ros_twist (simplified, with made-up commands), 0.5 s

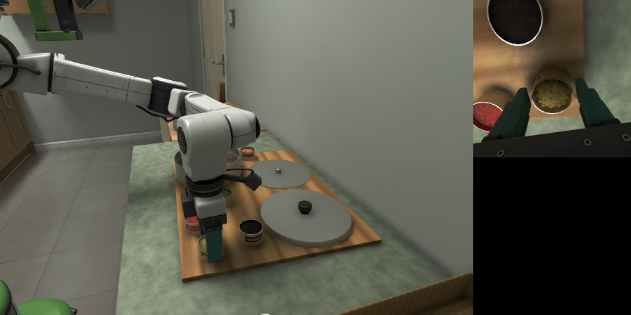R 738 -242 45, 1 0 -100, 9 -100 0, 61. Base. Camera 708 -684 429, 18 89 -41, 98 -20 -2

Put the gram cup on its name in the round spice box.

twist: {linear: {x: -0.001, y: 0.000, z: -0.006}, angular: {x: 0.00, y: 0.01, z: 0.00}}
gripper: {position: 0.040}
cmd_vel: {linear: {x: 0.000, y: 0.000}, angular: {z: 0.000}}
